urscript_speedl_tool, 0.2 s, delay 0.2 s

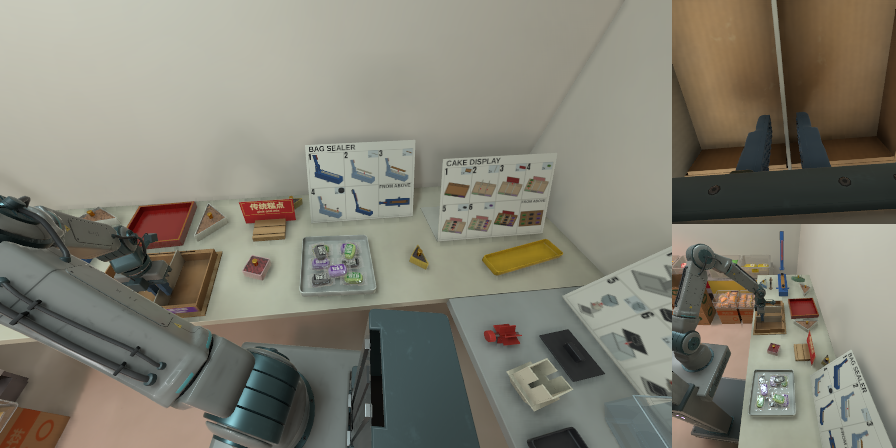R -519 673 375, 1 100 0, 100 -1 10, 22. Base. Head -86 46. Camera 723, 0 72 70, 100 0 0

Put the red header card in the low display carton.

speedl(in_tool([0.005, 0.006, -0.188, 0.00, 0.00, 0.00]), a=5)
rq_move(203)
set_base([0.000, 0.000, 0.00])
set_head([0.00, 0.00])
